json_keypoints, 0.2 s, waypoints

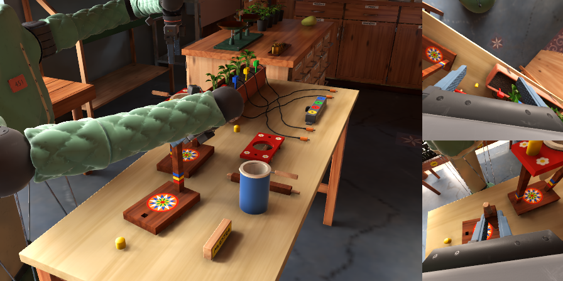R 678 -195 191, -64 37 -67, 50 87 0, 21. L 578 323 281, 0 0 -100, 0 100 0, 110. Base. Camera 871 -1168 697, -9 88 -46, 99 10 -1
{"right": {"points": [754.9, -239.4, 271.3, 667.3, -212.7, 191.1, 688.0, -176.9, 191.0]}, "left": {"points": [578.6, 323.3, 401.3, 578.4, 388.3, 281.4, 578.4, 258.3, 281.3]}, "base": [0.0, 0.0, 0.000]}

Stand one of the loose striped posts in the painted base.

{"right": {"points": [754.5, -239.0, 271.6, 658.2, -228.3, 190.7, 697.4, -160.4, 191.0]}, "left": {"points": [578.7, 323.3, 401.3, 578.5, 388.3, 281.3, 578.5, 258.3, 281.2]}}
